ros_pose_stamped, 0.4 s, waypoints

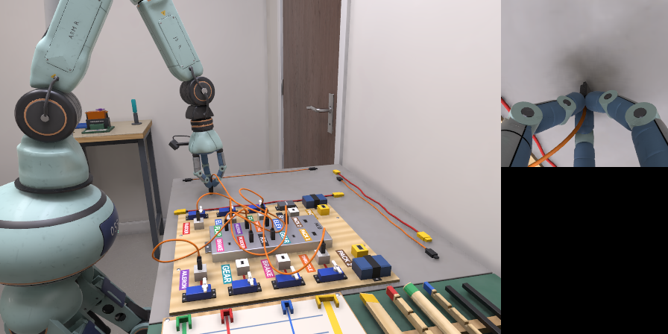R 327 49 40, 7 -4 -100, 75 67 2, 2, tips 0 -8 147, 8 5 147, -8 4 147. Base. Camera 302 -831 367, 15 94 -31, 98 -17 -4
pose: {position: {x: 0.3268, y: 0.0494, z: 0.0405}, orientation: {x: 0.409, y: 0.912, z: -0.005, w: 0.039}}
gripper: {position: 0.0016}
thumb: {thumb_x: 0.0000, thumb_y: -0.0082, thumb_z: 0.1467}
index: {index_x: 0.0082, index_y: 0.0048, index_z: 0.1473}
middle: {middle_x: -0.0076, middle_y: 0.0043, middle_z: 0.1469}
base: {forward: 0.0000, left: 0.0000, turn_left: 0.000}

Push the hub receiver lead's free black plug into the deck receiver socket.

pose: {position: {x: 0.3271, y: 0.0494, z: 0.0533}, orientation: {x: 0.410, y: 0.911, z: -0.004, w: 0.038}}
gripper: {position: 0.0005}
thumb: {thumb_x: 0.0000, thumb_y: -0.0069, thumb_z: 0.1464}
index: {index_x: 0.0061, index_y: 0.0034, index_z: 0.1464}
middle: {middle_x: -0.0067, middle_y: 0.0036, middle_z: 0.1465}
base: {forward: 0.0002, left: 0.0000, turn_left: 0.000}
